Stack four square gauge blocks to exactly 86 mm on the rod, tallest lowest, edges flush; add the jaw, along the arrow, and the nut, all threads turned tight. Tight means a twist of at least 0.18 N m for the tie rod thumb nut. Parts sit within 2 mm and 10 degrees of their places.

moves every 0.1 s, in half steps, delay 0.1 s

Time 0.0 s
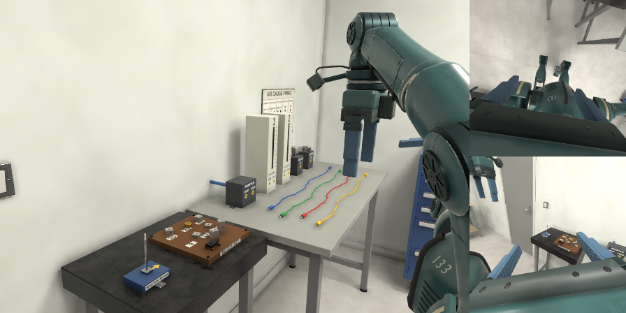C512 R613542453400509498495469595110e675596500 L553533387500600500554500584110e556514321

hold
R500496500 L500496500
R500488500e500488500 L500488500e500488500
R500476500e498476501 L500476500e499474498
R500466500e496466501 L500466500e499462498
R500456500e502456499 L500456500e500458500
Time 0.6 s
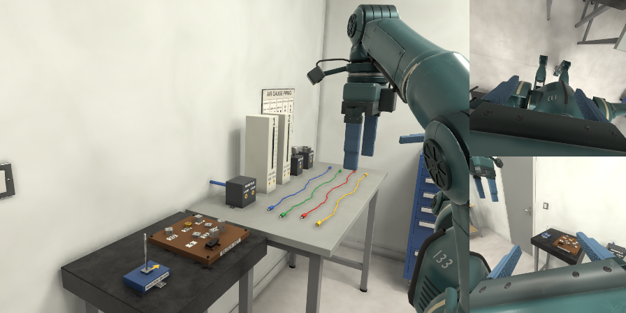C512 R613537453400509498495469595110e675591500 L553528387500600500554500584110e556509321

R500446500e508448497 L500446500e501456504
R500446500e508448497 L500446500e502454506
R500452500e504452499 L500452500e507454502
R500458500e500458500 L500458500e500458500
R500458500e498458501 L500460500e496458499
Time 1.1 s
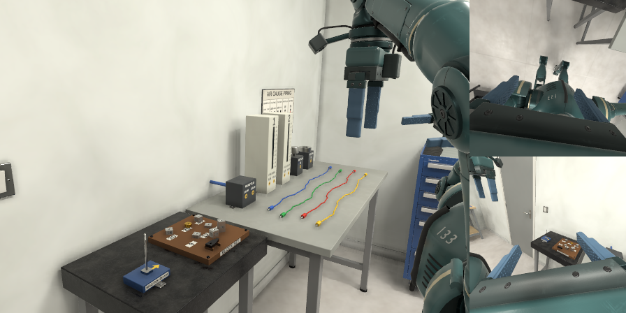C512 R613524453400509498495469595110e677578500 L553515387500600500554500584110e557497321

R500458500e498458501 L500460500e497458499
R500456500e500456500 L500456500e503456501
R502456499e500456500 L500456500e503456501
R500458500e500458500 L500458500e503456501
R500458500e500458500 L500458500e500458500
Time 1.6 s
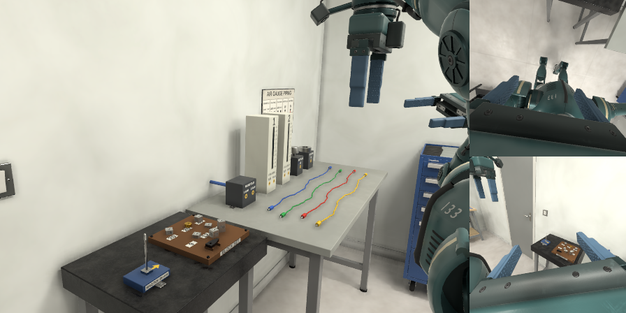C512 R613513453400509498495469595110e677569500 L553505387500600500554500584110e557488321

R500460500e498460501 L500458500e496458499
R500456500e500456500 L500456500e500456500
R498458501e498458501 L500458500e500458500
R500458500e500458500 L500458500e500458500
R500460500e498460501 L500460500e497458499
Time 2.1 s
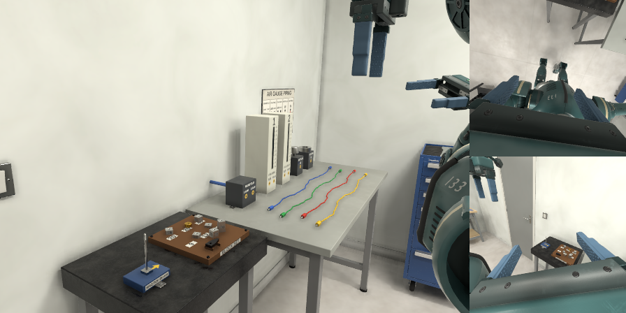C512 R613501453400509498495469595110e677556500 L553492387500600500554500584110e557474321

R500466500e492464503 L500466500e497458497
R500478500e489476504 L500478500e496466495
R500488500e492488503 L498488501
hold
hold
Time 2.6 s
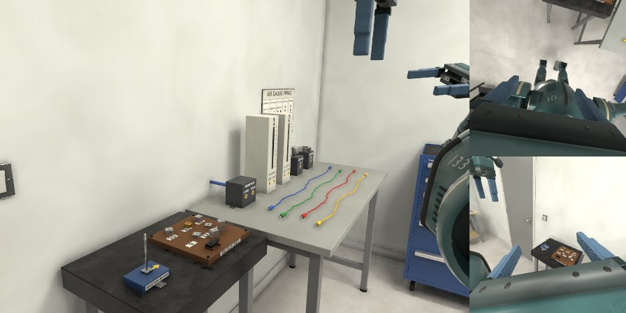C512 R613496453400509497495469595110e675550500 L553487387500600500554500584110e556468320

hold
hold
B502501502
B509503509
B520508519
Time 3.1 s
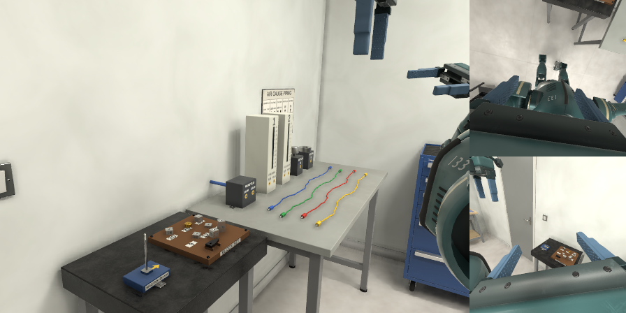C512 R612496453400509497495469595110e675550500 L553487387500600500554500584110e556468321

B532513531
L492502501 B542517541
B550521550
B556524556
B560526560
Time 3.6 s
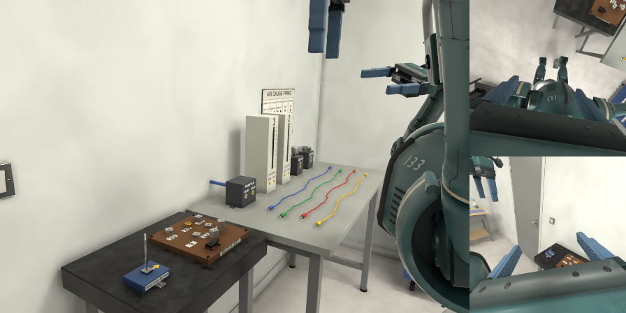C512 R580496455402509483481469593110e641550509 L531487381500600500542500591110e545468316

B561526560
B559525559
B555524555
B548521548
B541517540
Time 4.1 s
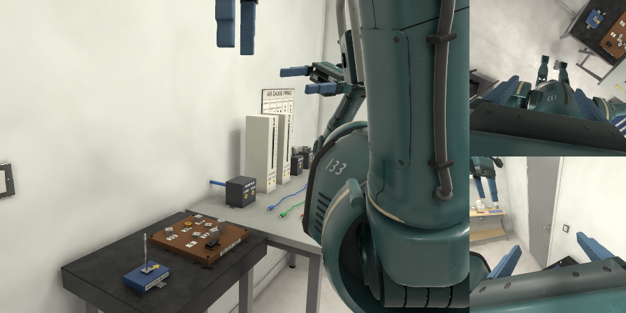C512 R526496446408509461461469586110e568550512 L495487363500600500520500598110e522468302

B530512530
B519507519
hold
hold
hold
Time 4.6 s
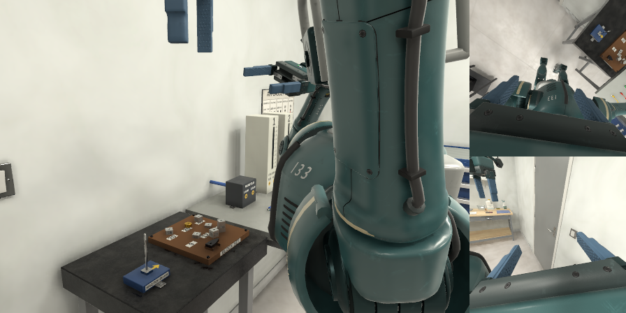C512 R513496442411509456455469584110e550550511 L487487357500600500514500599110e518468298

hold
hold
hold
hold
R501502504500500500460
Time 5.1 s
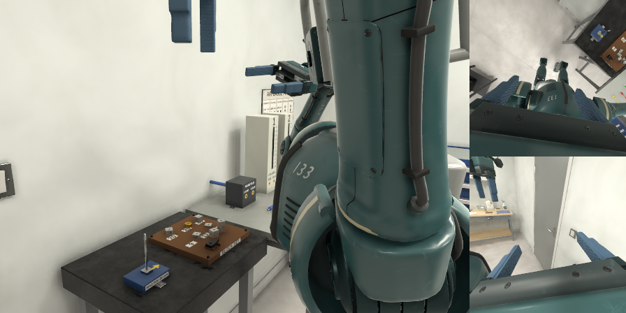C512 R513496442411509456456469584110e550550511 L487487357500600500514500599110e518468298

R496512518497504497460
R490524539496510495460
R484540566493518492460
R480552587490524489462
R478560598489526485500e483578474
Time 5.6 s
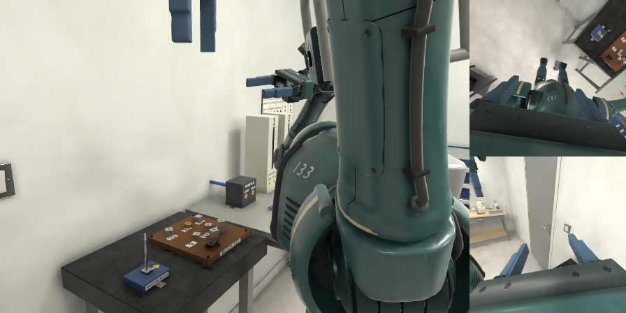C512 R511502452407511464462474589074e544557509 L487487357500600500514500599110e518468298

R477562601489528485500e514582472
R477566602489530485500e541584470
R478568600489532485500e554578467
R478570598488532483500e568570465
R478572598488534483500e578562461
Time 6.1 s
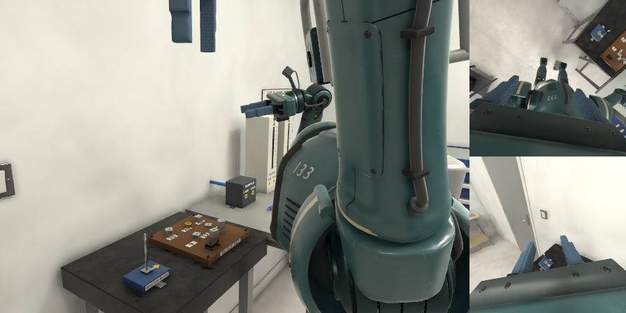C512 R505521481403522489486490598050e551582499 L487487357500600500514500599110e518468298

R480574593488534483500e586550461
R481574589488534483500e589536462
R481572582488534483500e566526465
R481574576486536484500e542522469
R483574569486536484500
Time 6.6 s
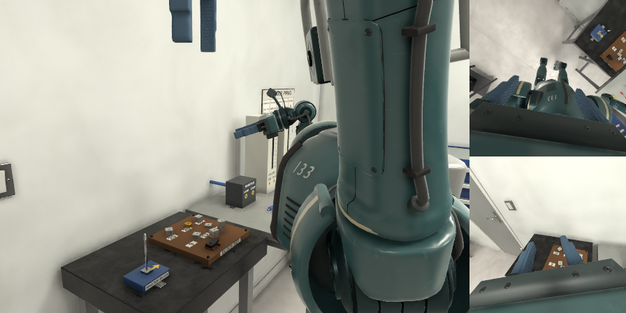C512 R500540504408537514516501599050e569592489 L487487357500600500514500599110e518468298

R483574563488534483500
R485574556488534483500
R485574549486534484500
R485574543486534484500
R487574538488534483500
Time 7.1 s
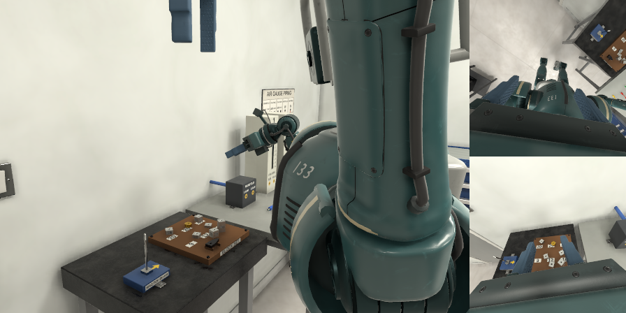C512 R496558517421551533542508590050e573595485 L487487357500600500514500599110e518468298

R489574531488534483500
R489574525486534484500
R490572516486534484500
R491572509488534483500
R492574503488534483500
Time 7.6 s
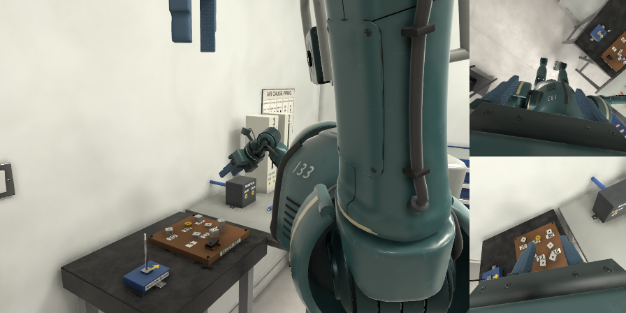C512 R493579524444568548571509569050e575595484 L487487357500600500514500599110e518468298

R493572498486532484500e504480520
R493572492486532484500e514460535
R493572485488532483500e508450544
R493572479486534484500e494450544
R494570477486532484500e483452544
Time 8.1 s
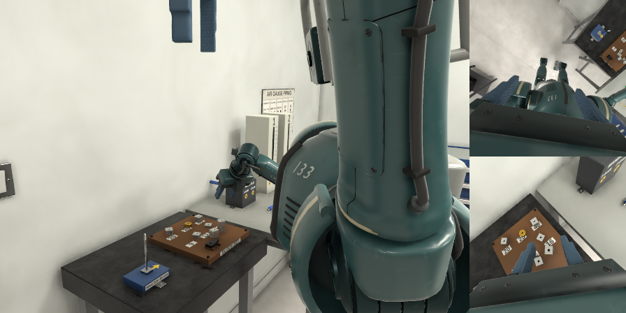C512 R491599521471581552590504544050e575586492 L487487357500600500514500599110e518468298

R496560480489528487500e479458539
R499544484492520490500e482466529
R499522490494510496500e490480516
hold
hold
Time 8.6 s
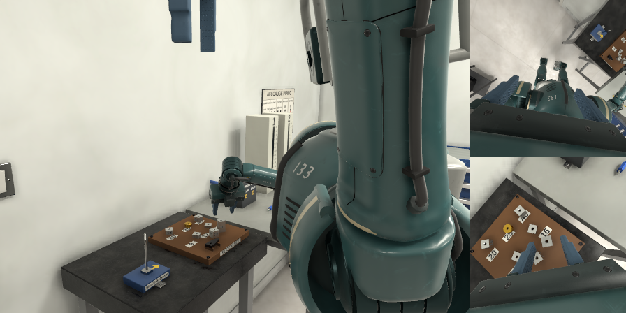C512 R491608518485585550595500530050e572579499 L487487357500600500514500599110e518468298

hold
R496514501500500500490e504488507
R495528504e506478511
R496538508e504488505
R494540508e502502499
R494540506
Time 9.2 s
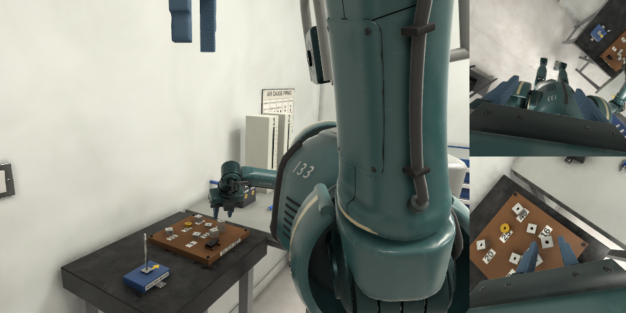C512 R490614519485586550595500530040e572577500 L487487357500600500514500599110e518468298

R494538506
R494536506
R496530506
R499516503
R500506500500498500500
